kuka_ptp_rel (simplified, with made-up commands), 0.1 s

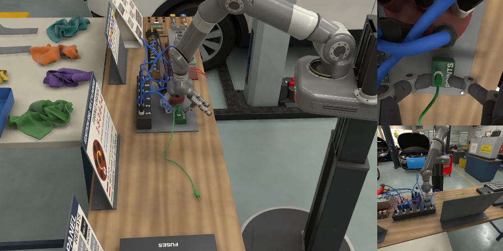R joints -14 60 -27 99 33 35 117, 606 -84 50, 1 -5 -100, -96 -27 0, 26, tips 0 -26 158, 30 122 159, 0 24 160, -30 123 159. Torso joints 975. Base. Camera 337 1501 1171, 11 -79 -60, -99 -17 3

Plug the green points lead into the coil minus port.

GRIP(26.3)
